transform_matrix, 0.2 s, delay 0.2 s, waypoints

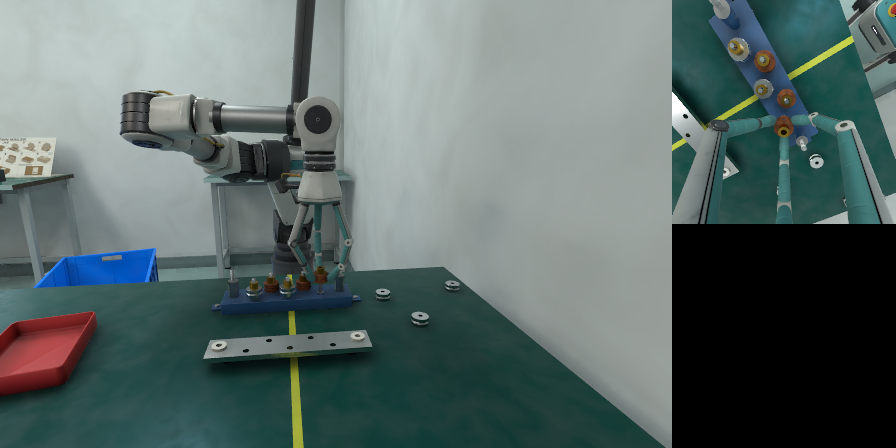R 662 -125 65, 0 0 -100, -27 96 0, 25, tips 0 -19 199, 17 9 199, -16 10 200. Base. Camera 1295 -349 329, -90 37 -24, 38 93 0
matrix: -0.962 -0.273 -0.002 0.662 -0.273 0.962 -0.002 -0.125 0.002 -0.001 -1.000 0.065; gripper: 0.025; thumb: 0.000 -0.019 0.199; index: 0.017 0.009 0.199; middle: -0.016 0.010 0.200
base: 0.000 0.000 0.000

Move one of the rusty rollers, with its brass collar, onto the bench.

matrix: -0.997 -0.082 -0.002 0.702 -0.082 0.997 0.001 -0.148 0.002 0.001 -1.000 0.097; gripper: 0.010; thumb: 0.000 -0.007 0.196; index: 0.003 0.002 0.195; middle: -0.003 0.000 0.194
